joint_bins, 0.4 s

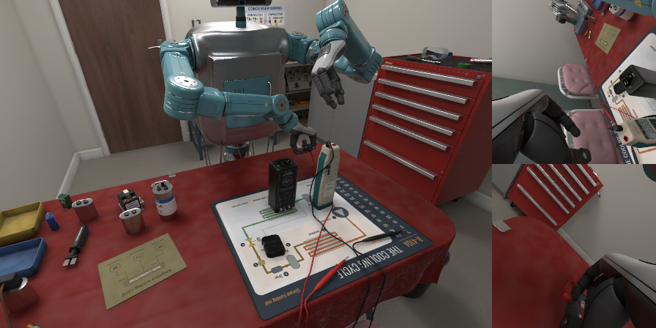R joints 90 15 -104 108 53 -40 25, 398 98 66, 10 6 -99, 14 99 8, 0, tips 18 37 106, 19 53 108, 7 44 65. L joints 88 22 -55 105 54 -85 -9, 572 39 310, 49 19 -85, -37 93 -1, 10, tips 14 -29 124, 15 -65 125, 7 -43 74. Torso joints 235. Base. Camera 1031 -409 494, -79 35 -51, 42 91 -3

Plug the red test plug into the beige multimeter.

142 144 145 115 224 142 91 0 128 128 128 128 128 128 128 128 128 129 128 128 128 127 127 130 25 128 128 128 128 128 128 128 128 128 128 128 128 128
